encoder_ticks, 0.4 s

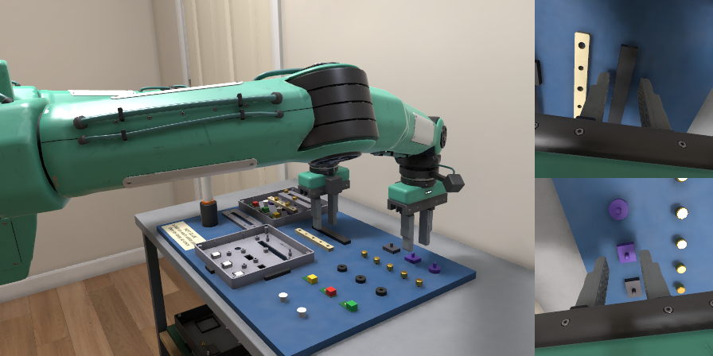R joints 95 20 -114 53 -73 74 -62, 779 -212 56, 0 0 -100, -100 -3 0, 35. L joints 85 7 -94 58 88 -83 144, 718 3 42, 0 0 -100, 100 3 0, 32. Torso joints 576. Base. Camera 156 -785 438, 45 85 -28, 87 -48 -5
3126,2277,746,2650,1221,2896,1343,35,3013,2126,977,2710,3045,1104,3682,32,576,0,0,2048

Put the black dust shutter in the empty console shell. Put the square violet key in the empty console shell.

3117,2276,747,2649,1221,2890,1343,35,3004,2125,978,2707,3042,1112,3681,32,576,0,0,2048
